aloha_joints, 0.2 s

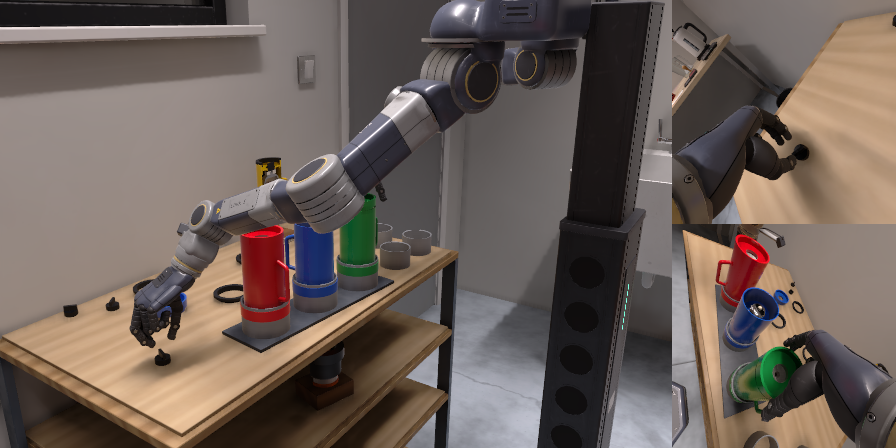R joints 27 84 -106 110 50 -52 51, 415 15 231, -1 -3 -100, 70 71 -3, 96, tips 15 -12 123, 24 106 124, 6 106 125, -10 40 66, -21 39 59. L joints 64 59 -98 59 26 -59 86, 521 521 67, 0 0 -100, -42 -91 0, 24, tips 15 -27 124, 24 -66 125, 6 -66 126, -10 -40 66, -21 -39 60. Torso joints 671. Base. Camera -345 1141 615, 56 -77 -31, -81 -59 -1
[1.114, 1.031, -1.713, 1.026, 0.451, -1.031, 1.497, 0.25, 0.015, -0.027, 0.124, 0.024, -0.066, 0.125, 0.006, -0.066, 0.126, -0.010, -0.040, 0.066, -0.021, -0.039, 0.060, 0.476, 1.464, -1.849, 1.916, 0.875, -0.915, 0.898, 1.00, 0.015, -0.012, 0.123, 0.024, 0.106, 0.124, 0.006, 0.106, 0.125, -0.010, 0.040, 0.066, -0.021, 0.039, 0.059, 0.671, 0.000, 0.000, 0.000]

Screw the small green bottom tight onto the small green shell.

[1.112, 1.029, -1.714, 1.022, 0.449, -1.029, 1.498, 0.25, 0.015, -0.027, 0.124, 0.024, -0.066, 0.125, 0.006, -0.066, 0.126, -0.011, -0.040, 0.066, -0.020, -0.039, 0.060, 0.509, 1.542, -1.892, 1.840, 1.193, -0.683, 0.424, 0.99, 0.015, -0.012, 0.123, 0.024, 0.107, 0.124, 0.006, 0.106, 0.125, -0.010, 0.040, 0.066, -0.021, 0.039, 0.059, 0.672, 0.000, 0.000, 0.000]
